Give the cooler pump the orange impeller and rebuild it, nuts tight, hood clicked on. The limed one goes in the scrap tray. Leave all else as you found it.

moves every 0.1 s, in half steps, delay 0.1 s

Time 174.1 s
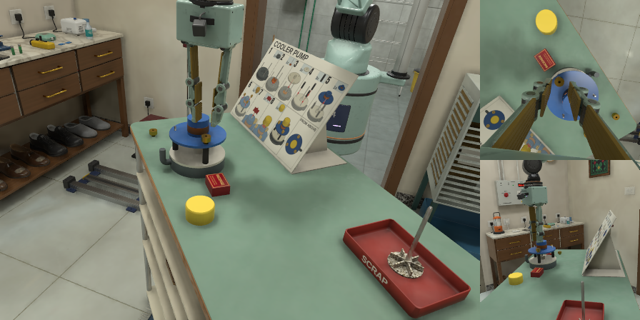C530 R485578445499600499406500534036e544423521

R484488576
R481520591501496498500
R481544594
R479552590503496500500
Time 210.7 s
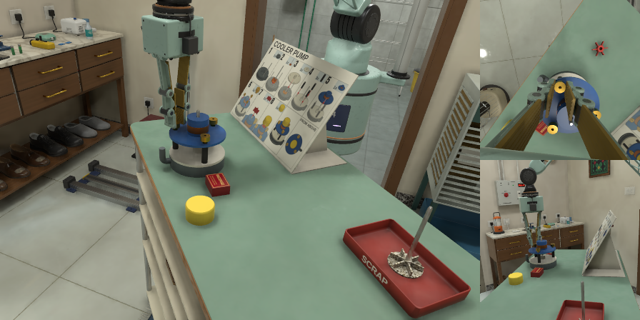C530 R464591461500600500563500577022e528431524

R502500501500532500510
hold
hold
R502500501500502500500
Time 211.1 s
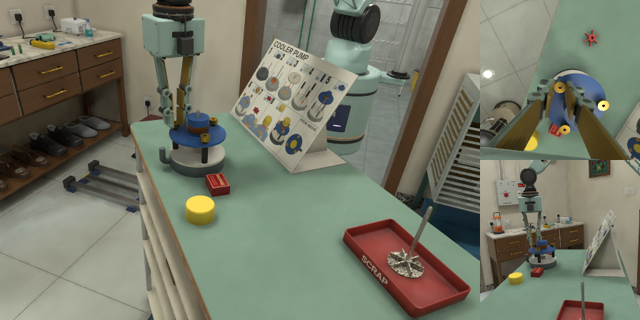C530 R464591461500600500578500563026e528431524

hold
hold
R500484500
R499464502500500500523
R499442502
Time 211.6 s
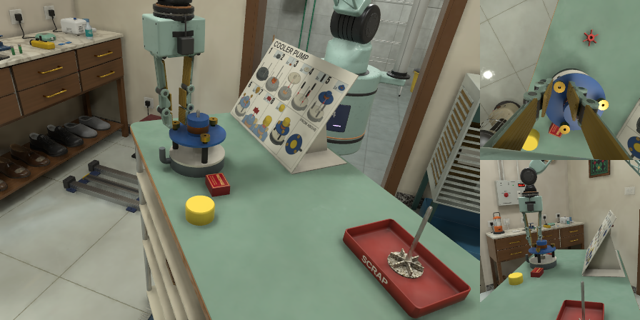C530 R464590461500600500578500562032e529430525

R498436503
R499456514
R495486529
R493528548
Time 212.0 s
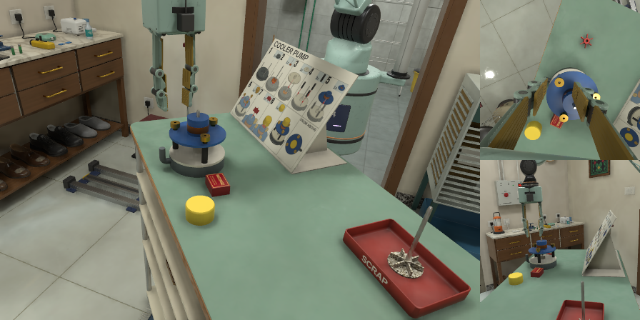C530 R464578462500600500579501562056e533425529

R491556561500498500500
R489570570500498500500
R490574573
R490572573
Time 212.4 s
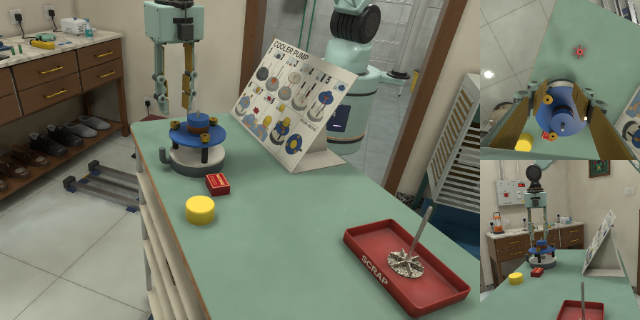C530 R462588474500600499578500563056e528425533

R491572571
R492566567502498501500
R492560560
R494542544
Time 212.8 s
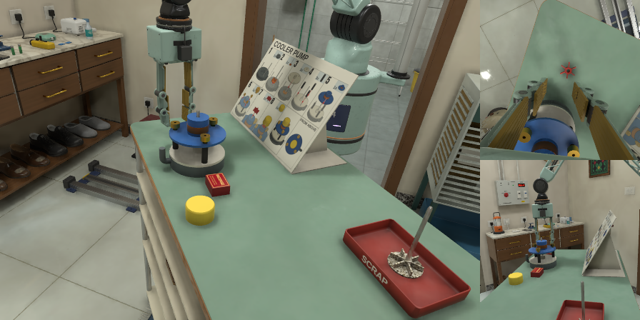C530 R459604489500600499577500563056e520429536

R496526528
R499510512
hold
hold
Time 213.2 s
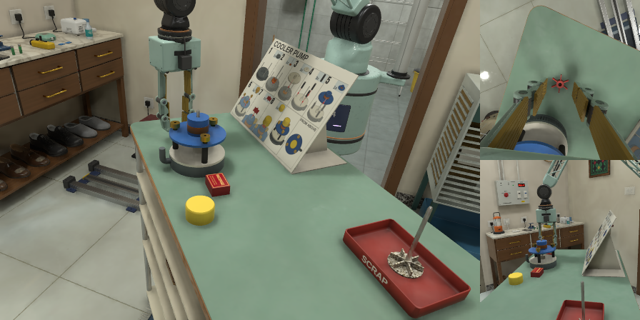C530 R458610496500600499577500563056e516431538

R500500500
hold
R500506500500498500500
R500514500
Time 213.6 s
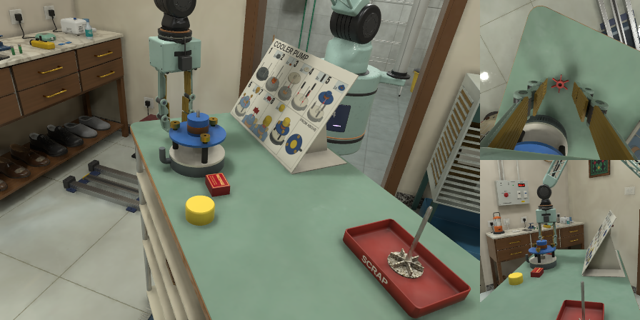C530 R458610496500600500577500564056e516432537

R500524500
R500530500
R500524500
R500514500
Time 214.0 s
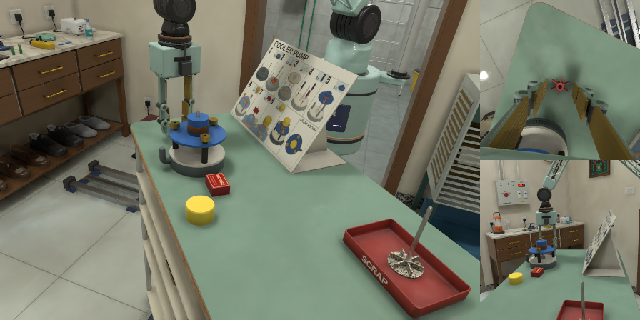C530 R458615496500600500577500564056e514434536

R502504501
R500502500500498500500
hold
R500500500500500500460
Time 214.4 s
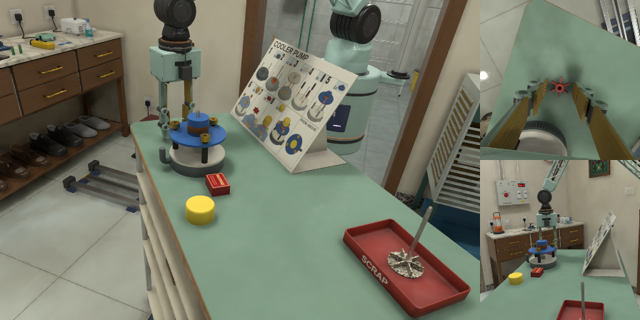C530 R458617496500600500576500565056e513435535

R500500500500500500460
R500500500500500500460
R500500500500500500460
R500500500500500500460
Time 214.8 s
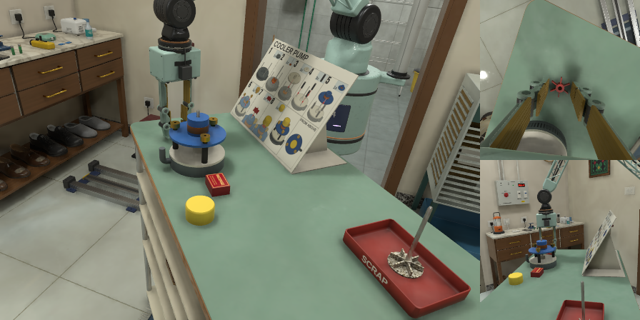C530 R458617496500600500576500565041e513435535

hold
hold
hold
R500484500
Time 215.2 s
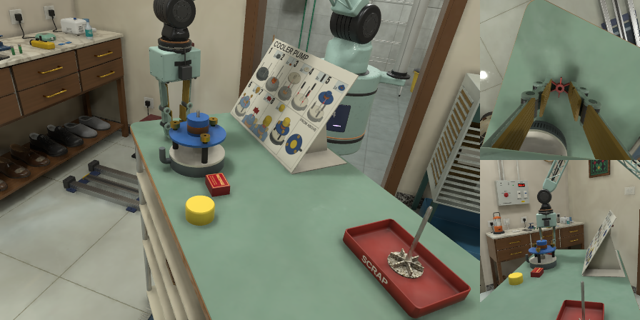C530 R458617496500600500576500565038e513435535

R502462497
R511434483
R517418468
R525412451
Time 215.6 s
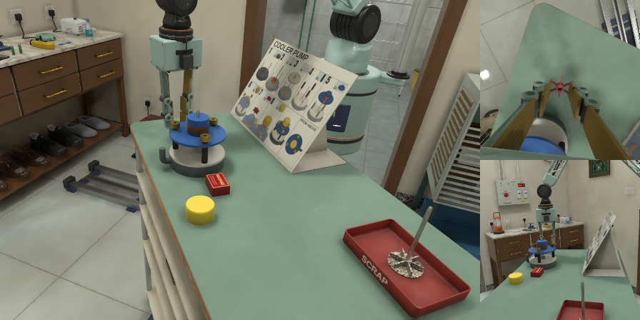C530 R460607493499600499576501565038e518431537

R531418440
R535424431
R536430430
R536430427
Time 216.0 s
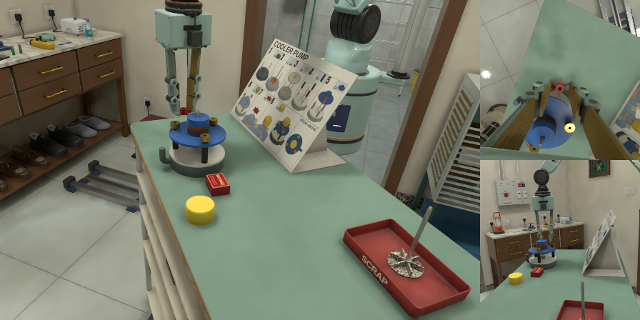C530 R467589481499600500576501565038e530423536

R537434425
R536438427
R533448434
R524468453
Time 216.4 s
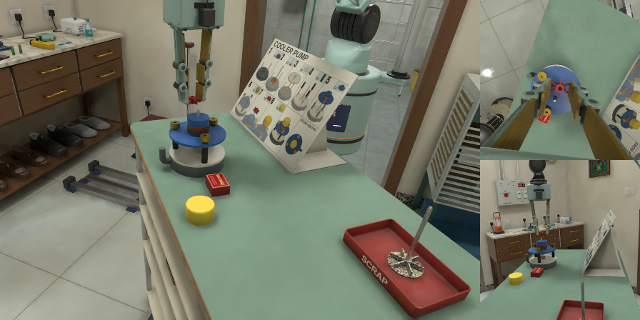C530 R475575466499600501576500565038e539419533

R516484469
R507496488
R501498496
hold
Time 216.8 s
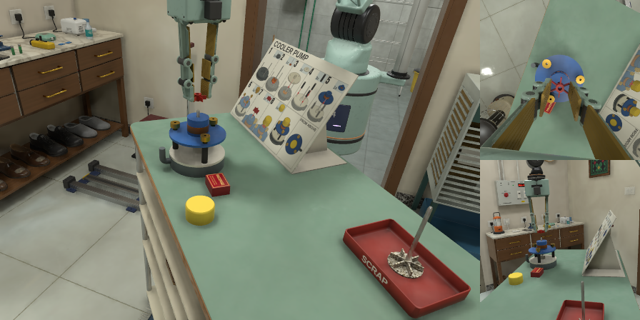C530 R478572460500600500576500565038e542418531

hold
R504512495
R506524492
R505528491
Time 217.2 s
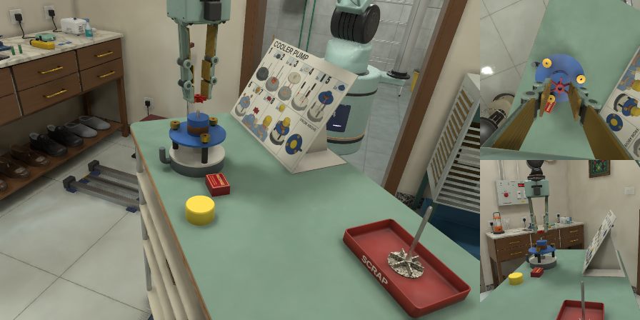C530 R478573460500600500576500565038e542418530

R502520497
R500516500
R500518500
R500520500
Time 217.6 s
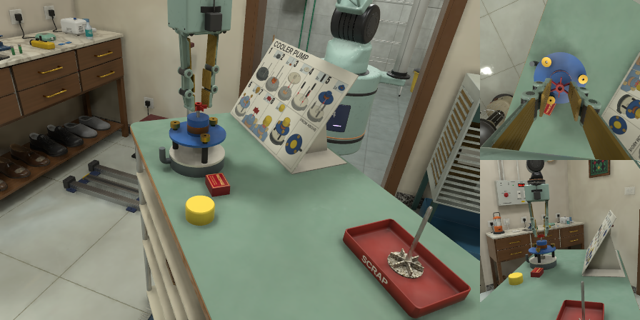C530 R478578459500600500576500565038e541421528

R500522500
R500518500
R500516500
hold
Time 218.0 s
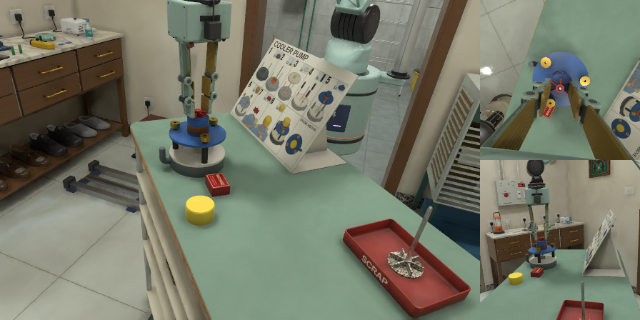C530 R478582459500600500576500565038e539422526

hold
hold
R500502500500500500518
hold
hold
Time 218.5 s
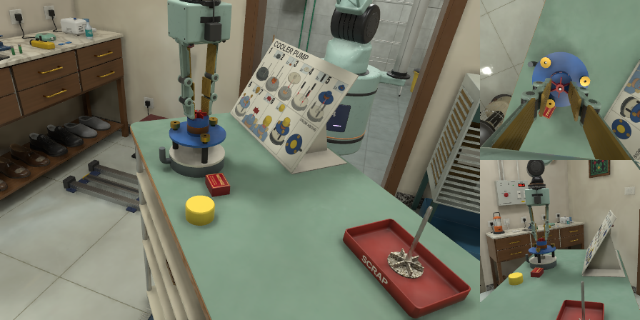C530 R478582459500600500576500565038e539422526

hold
hold
hold
R500492500
R500476500
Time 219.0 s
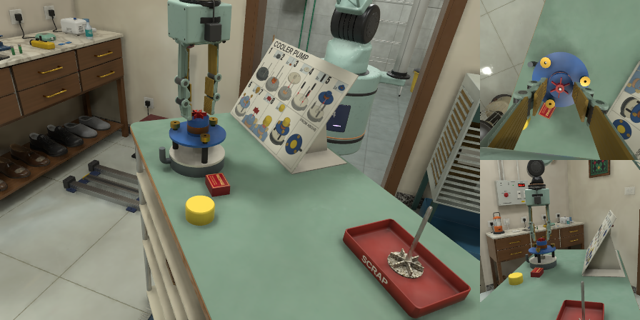C530 R478582459500600500576500565056e539422526

R501454496500500500526
R503438490
R504450475
R505484454
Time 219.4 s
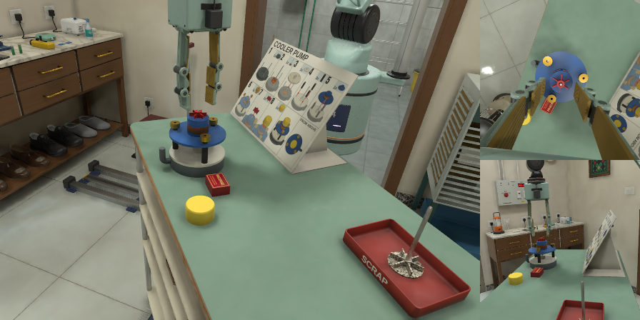C530 R479572457500600499576501565076e543419529

R507526432
R508550420
R510560415
R511564413
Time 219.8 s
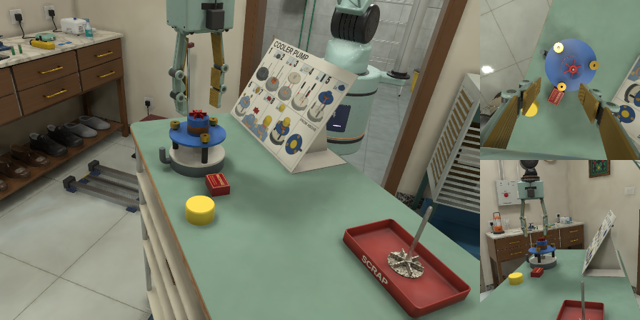C530 R480576445500600501576499565082e542425520

R511564413
R510562415
R510564415
R510564415
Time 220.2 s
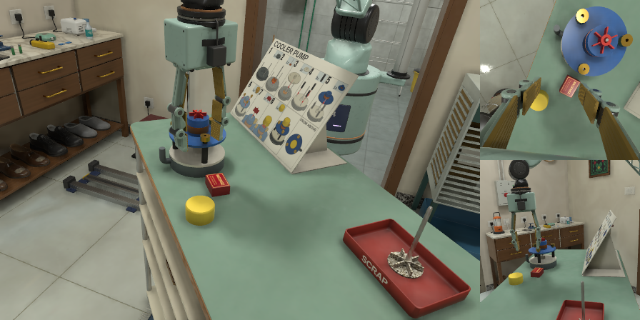C530 R483589427501600502576498565082e539439505

R511562417
R510558422
R507548438
R504534458
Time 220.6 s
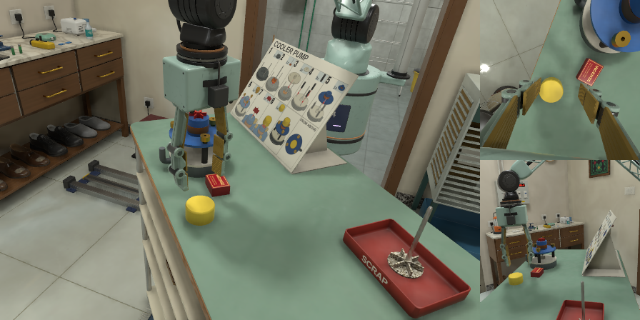C530 R485601409501600502576498565082e538454492

R501518478
R500506490
hold
hold
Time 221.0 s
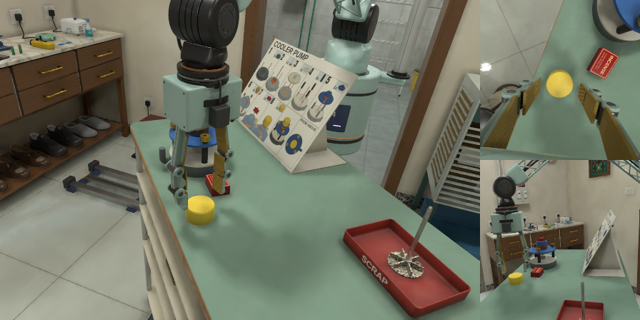C530 R486606403500600501576499565082e538459488

R500510500
R500520500
R500534500
R500540500
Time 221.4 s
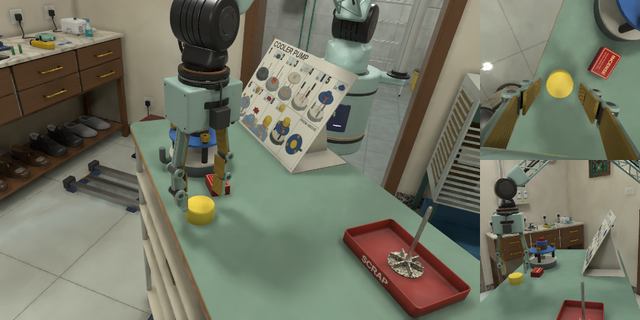C530 R486608403500600500576500565082e538460488

R500534500
R500522500
R500508500
hold
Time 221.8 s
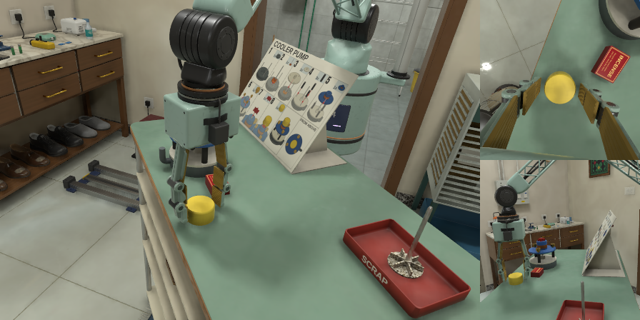C530 R486615403500600500576500565082e537464486

hold
R500498500500500500460
R500500500500500500460
R500500500500500500460
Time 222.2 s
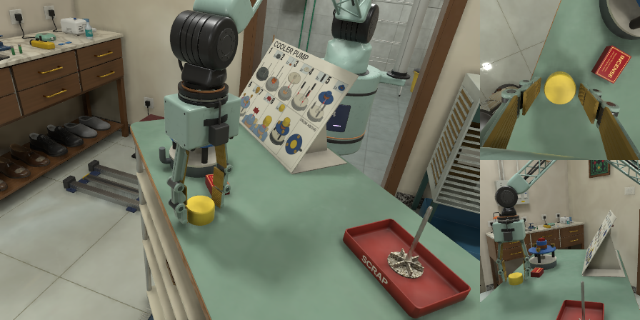C530 R486615403500600500576500565082e537464486

R500500500500500500460
R500500500500500500460
R500500500500500500490
R500500500500500500490
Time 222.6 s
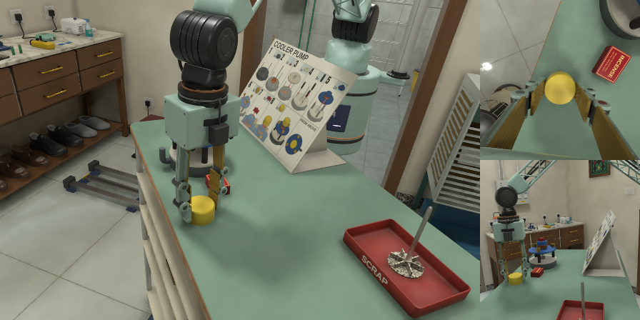C530 R486615403500600500576500565062e537464486

R500500500500500500490
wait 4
R499480502
R500460507
R498432526
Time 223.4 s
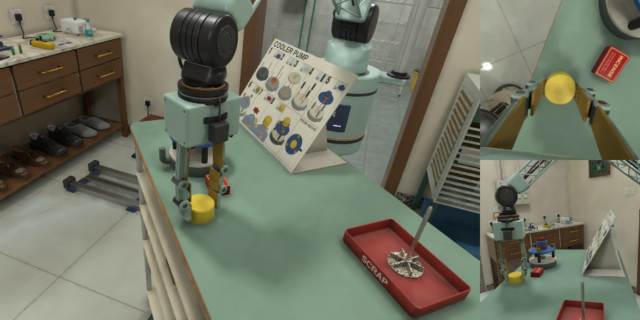C530 R486611404500600500576500565061e538461487

R493420548
R492412567
R490418578
R489428583
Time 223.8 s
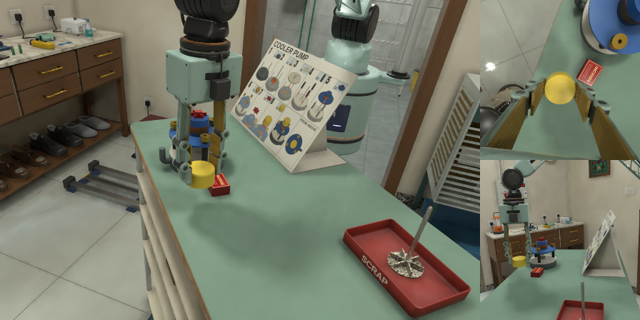C530 R484594417499600498576502565061e540444500

R489432587
R489436590
R488438591
R485438595
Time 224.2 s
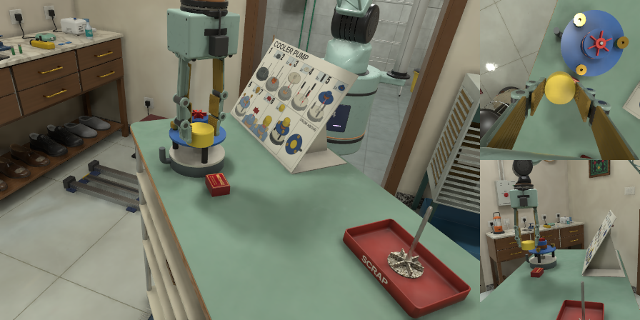C530 R482582433499600498576502565061e541433511

R488442594
R488452591
R489466583
R492490557
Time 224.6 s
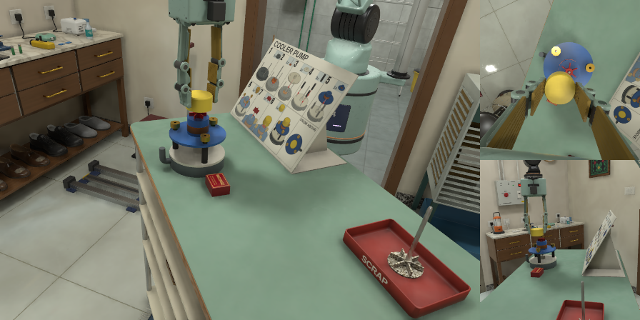C530 R479570453499600498576502565061e543420526

R496508532
R496512512
hold
R500500500
